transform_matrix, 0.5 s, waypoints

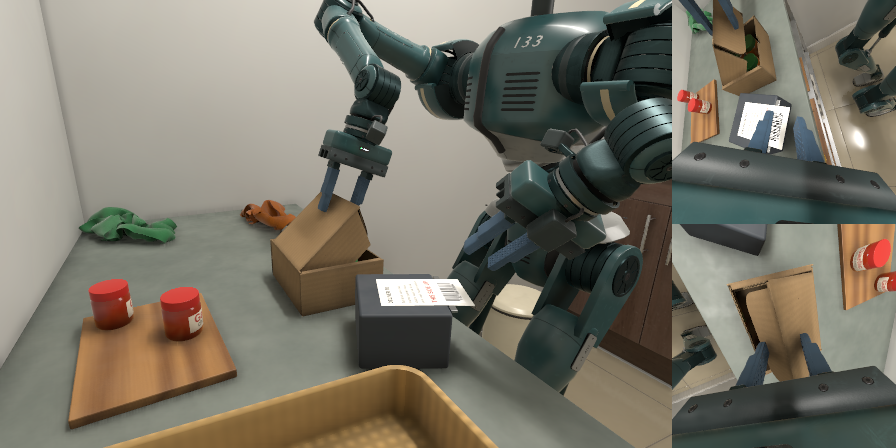R 448 -2 141, 35 -1 -94, 94 0 35, 45. L 349 242 128, 24 -66 -71, -75 33 -57, 30. Base. Camera 714 607 313, -38 -88 -29, -92 40 -1
right matrix: 0.004 0.939 0.345 0.448 1.000 -0.002 -0.006 -0.002 -0.005 0.345 -0.939 0.141; gripper: 0.045
left matrix: -0.613 -0.751 0.244 0.349 -0.672 0.334 -0.660 0.242 0.414 -0.570 -0.710 0.128; gripper: 0.030
base: 0.000 0.000 0.000

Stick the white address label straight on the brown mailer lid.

right matrix: 0.005 0.912 0.410 0.444 1.000 -0.003 -0.006 -0.002 -0.004 0.410 -0.912 0.127; gripper: 0.048
left matrix: -0.613 -0.751 0.244 0.358 -0.674 0.335 -0.659 0.252 0.413 -0.568 -0.712 0.122
